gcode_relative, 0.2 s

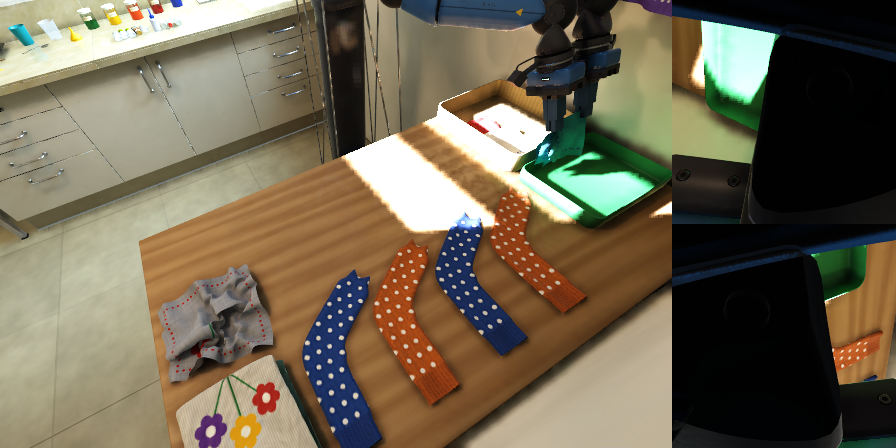R 635 175 151, 42 8 -90, 90 5 43, 2. L 631 268 151, 43 -4 -90, -90 -5 -42, 2. Base. Camera 1007 -506 601, -60 21 -77, 42 90 -8

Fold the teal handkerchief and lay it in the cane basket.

T1 G91 G1 X-16.2 Y-1.1 Z-4.6 A0.4 B-0.8 C0.0 S0.0
T2 G91 G1 X-17.0 Y0.3 Z-4.7 A0.4 B-1.0 C0.0 S0.0
